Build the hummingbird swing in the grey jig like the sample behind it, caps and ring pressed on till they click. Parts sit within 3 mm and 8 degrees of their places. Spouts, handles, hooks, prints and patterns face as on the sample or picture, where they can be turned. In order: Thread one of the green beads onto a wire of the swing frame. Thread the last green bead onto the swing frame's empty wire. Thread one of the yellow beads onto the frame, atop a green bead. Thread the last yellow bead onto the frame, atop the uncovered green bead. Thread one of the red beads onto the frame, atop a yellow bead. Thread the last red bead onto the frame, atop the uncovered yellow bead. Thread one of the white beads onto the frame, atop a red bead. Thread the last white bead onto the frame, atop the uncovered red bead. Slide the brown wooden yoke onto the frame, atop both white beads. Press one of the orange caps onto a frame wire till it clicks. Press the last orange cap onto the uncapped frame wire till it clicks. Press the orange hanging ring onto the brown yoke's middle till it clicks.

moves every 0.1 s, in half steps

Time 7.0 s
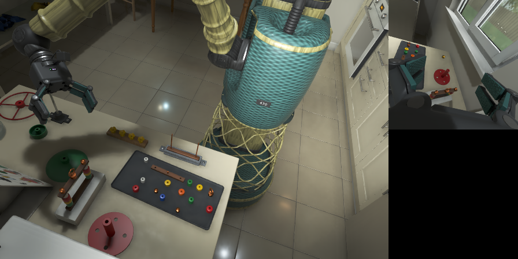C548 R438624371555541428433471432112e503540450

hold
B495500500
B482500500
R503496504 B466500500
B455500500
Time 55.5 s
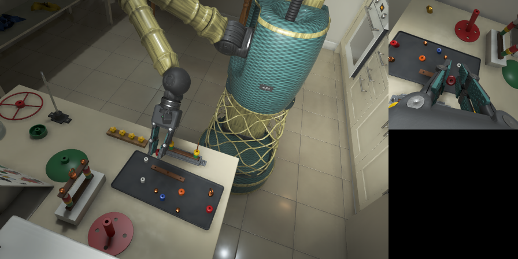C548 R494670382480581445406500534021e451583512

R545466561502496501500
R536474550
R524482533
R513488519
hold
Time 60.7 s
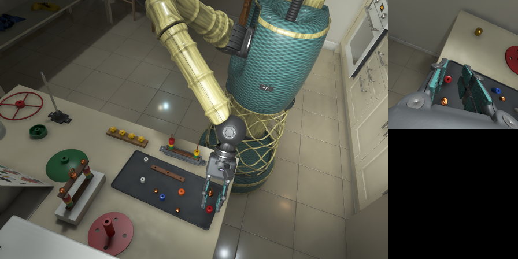C548 R538681342486582444403499523034e481575458

R508510493498498499500
hold
hold
hold
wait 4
R499498502
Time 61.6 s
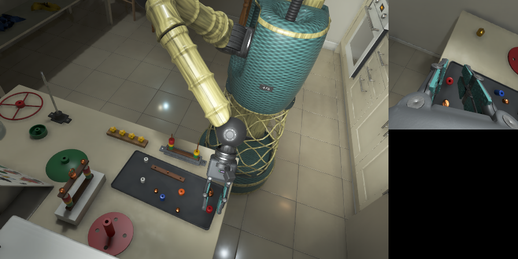C548 R539682342487582444403500523034e481576457

hold
R500500500
hold
hold
R500512500
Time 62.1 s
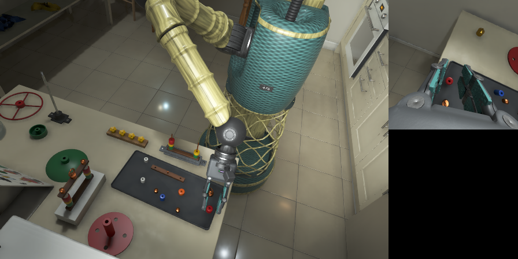C548 R539682342487582444403500523034e481576457

R500524500
R500536500
R500540500
R500532500
R500518500
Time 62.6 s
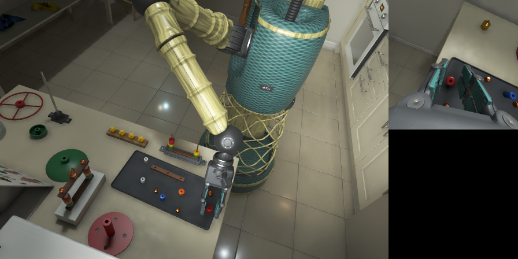C548 R538691342487582444403500523034e481580454

R502508501
hold
R500500500
R500498500500500500466
hold
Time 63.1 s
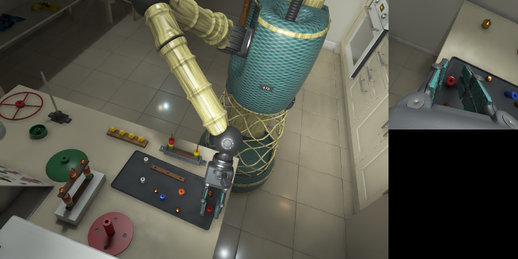C548 R538692342487582444403500523028e481580453

hold
hold
R500498500
R498488504
R498474510
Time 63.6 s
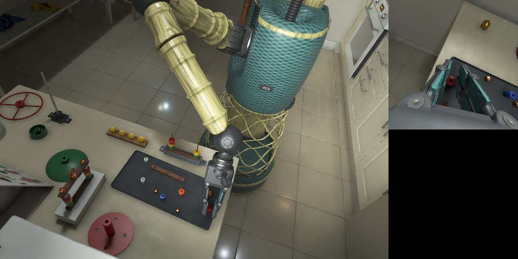C548 R538690342487582444403500523020e481580454

R491456529
R482442547500502500500
R476440566500504500500
R473444578502506501500
R472450584502508501500
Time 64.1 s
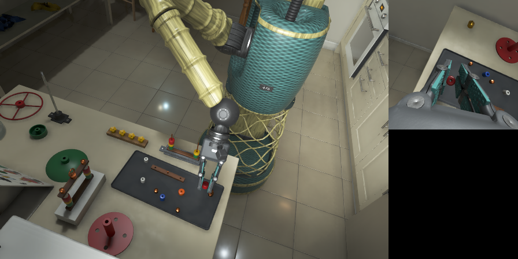C548 R532675358485581444403500526020e474572470

R471454586502508501500
R471458586502508501500e463490589
R474462585502508501500e464494587
R479468574500506500500e473494578
R485474559500504500500e479496563
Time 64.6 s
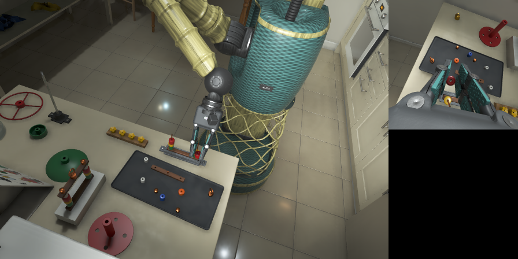C548 R526665380482581444405500531020e465569494

R492482540
R497490525
R500494509
R501498503
hold
hold
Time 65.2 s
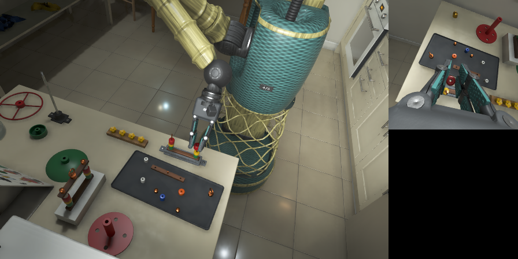C548 R525663384481581445405500532020e463569500

hold
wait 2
R503500508
R506500516
R507500523
R507500528
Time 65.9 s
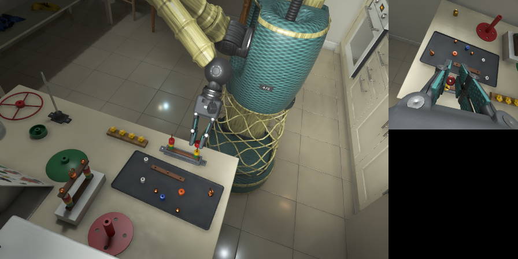C548 R526663388481581445405500532020e463569502

R508502526
R506502520
R504504511503500499500
R502504505
R501506503
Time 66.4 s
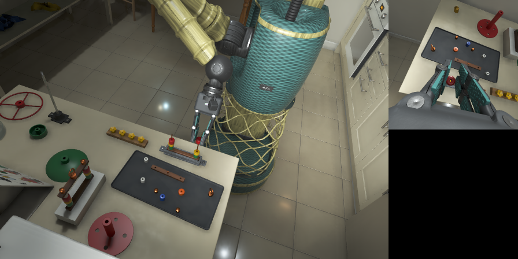C548 R527664392482582446405500532020e462569504

R502506501
R502510501
R502510501
R500506500
R500502500
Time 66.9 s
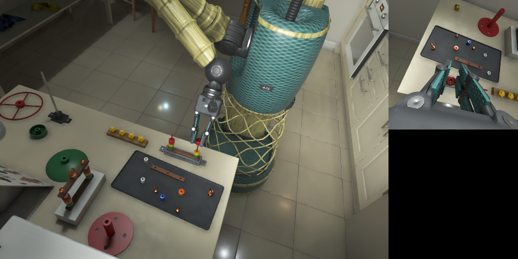C548 R527666392482582446405500532020e462570503

hold
hold
R503512499
R501528498
R500544500
R500550500
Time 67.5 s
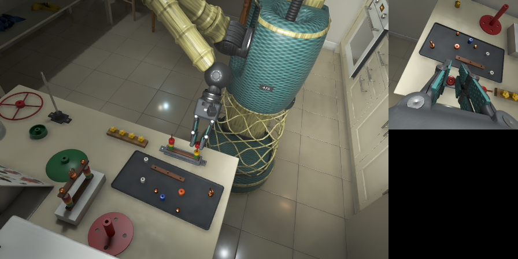C548 R527672392482582446405500532020e461571500

R502540501
R502524501500500500514
R502510501
hold
R500500500
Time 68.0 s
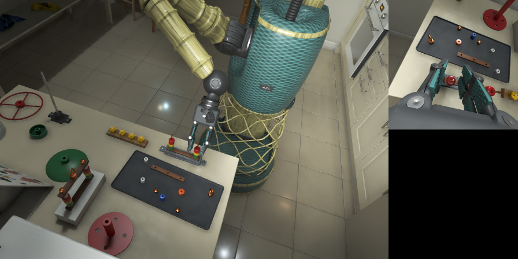C548 R527678392482582446405500532034e461574497

R499498497
R496492489
R490486475
R470480455500502500500
R451478440
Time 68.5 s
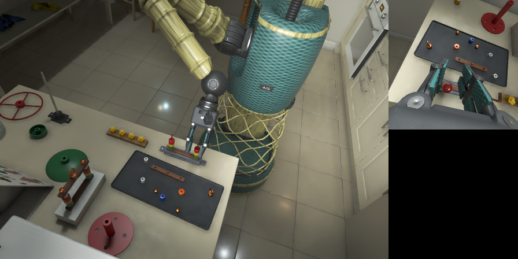C548 R524675387481582446405500532034e461573496

R431484435500504500500
R419494438499504502495
R410506447499504502500
R405514458500506500500
R403522466500506500500
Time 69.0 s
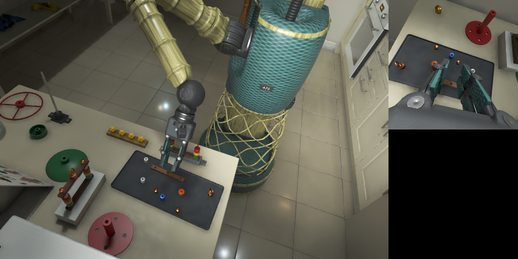C548 R502675371479582447407500536029e458578497

R407528472
R419530480497504501500
R435528487
R459522494500502500500
R478516496
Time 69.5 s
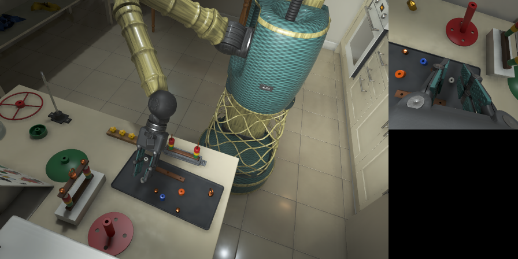C548 R482682366478582447408500539029e453585498

R492508498
hold
hold
hold
hold
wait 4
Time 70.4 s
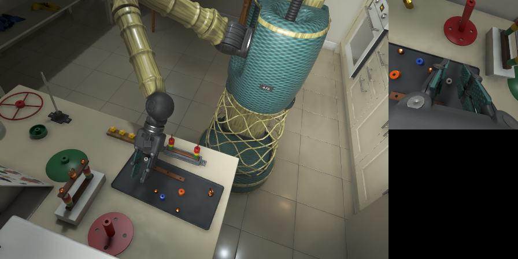C548 R481683366478582447408500539029e453586498

R502512501
R504524500
R503536499
R500538500
R499530502
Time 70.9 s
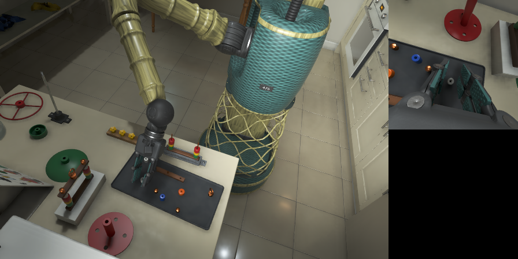C548 R481691366478582447408500539029e452588495

R502518501
R502510501
hold
hold
R502498501499500502471
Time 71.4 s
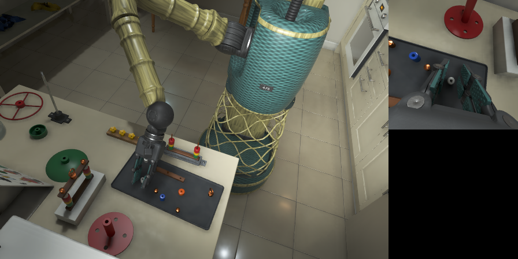C548 R481693366478582447408500539029e452589495

hold
hold
hold
R500496500
R504486500
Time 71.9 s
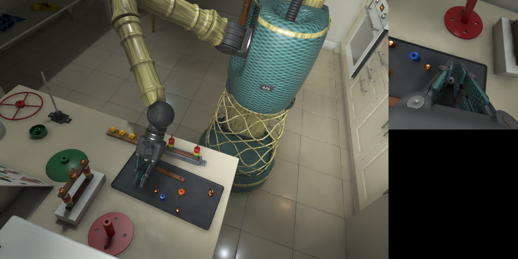C548 R481692366477582447408500539014e452589495

R512472503
R534454512e507482512
R558442518
R577440525500498500500
R587446527501496498500
